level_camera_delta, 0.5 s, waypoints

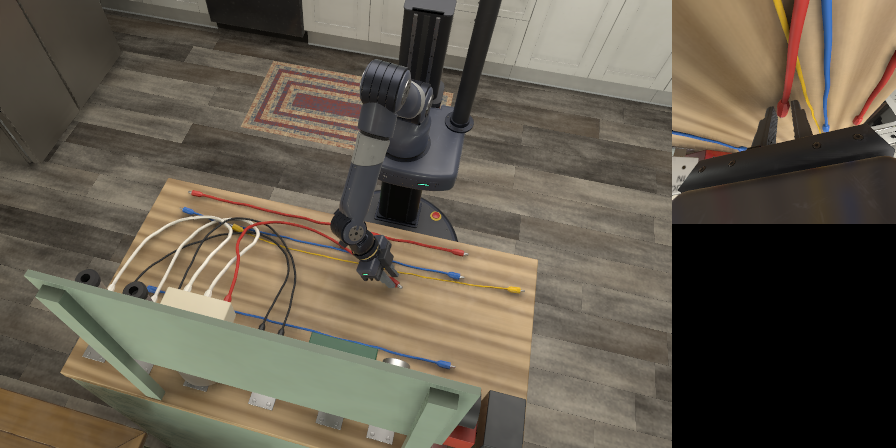R 134 1266 645, 51 84 -19, 33 1 94, 23. Base. Camera 1288, -1 84 54, 100 1 0

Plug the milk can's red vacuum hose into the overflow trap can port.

R500507499500499500500 B500500500
